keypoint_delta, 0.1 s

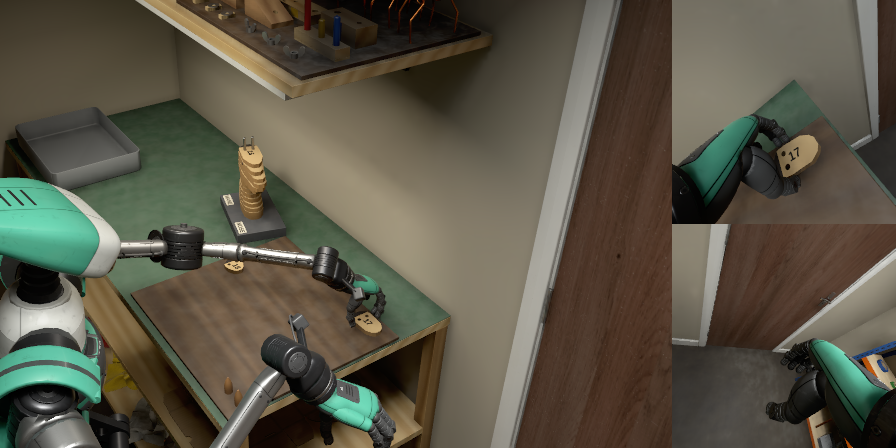R 59 970 836, 1 100 1, 100 -1 5, 61, tips 15 9 124, 21 85 126, 4 85 125, -12 86 122, -28 88 109. L 108 1220 1420, 2 100 1, -82 2 -58, 53, tips 15 -12 124, 24 -80 125, 7 -81 125, -10 -41 66, -21 -39 59. Base. Camera 1248, 2 56 83, 100 -3 0

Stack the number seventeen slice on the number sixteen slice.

R500500500495500500504500500t500499500i500500500m500500500r500500500l500500500 L500504500507500504494500495t500496500i500505500m500505500r500500500l500500499 B500500500
